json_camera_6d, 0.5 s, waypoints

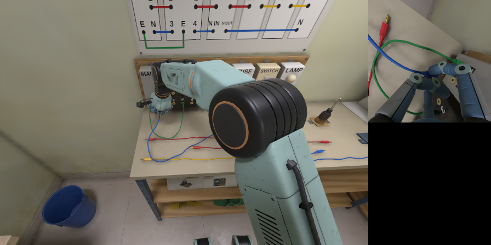R -119 -41 697, -23 49 84, 0 -86 50, 18, tips 0 29 103, 10 1 132, -12 2 131. Base. Camera 535, 0 -70 -72
{"arm": {"position": [-0.119, -0.041, 0.697], "rotation": [-0.974, -0.116, -0.196, 0.002, -0.864, 0.503], "gripper": 0.018, "thumb": [0.000, 0.029, 0.103], "index": [0.010, 0.001, 0.132], "middle": [-0.012, 0.002, 0.131]}, "base": [0.000, 0.000, 0.000]}

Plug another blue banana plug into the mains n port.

{"arm": {"position": [-0.120, -0.050, 0.706], "rotation": [-0.974, -0.117, -0.194, 0.005, -0.869, 0.495], "gripper": 0.003, "thumb": [0.000, 0.029, 0.102], "index": [-0.001, 0.000, 0.124], "middle": [0.000, 0.000, 0.124]}, "base": [0.000, 0.000, 0.000]}
